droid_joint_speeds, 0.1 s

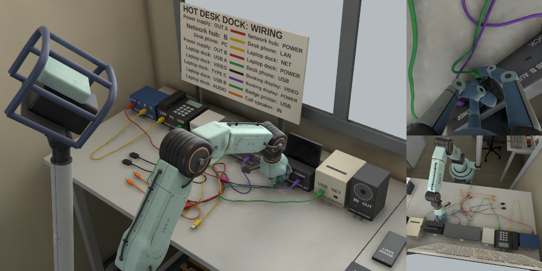R joints 5 19 86 14 44 -34, 617 -12 28, 32 12 -94, 88 35 34, 29, tips 0 28 102, 17 9 146, -17 10 146. Torso joints 41. Base. Camera -501 -759 1179, 59 56 -58, 65 -76 -7

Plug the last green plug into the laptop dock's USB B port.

[-0.01, 0.04, 0.00, 0.01, -0.04, -0.01, 0.80, 0.000, 0.000, 0.000, 0.000, 0.000, 0.000, 0.000, 0.000, 0.000, 0.000, 0.000, 0.000, 0.00]
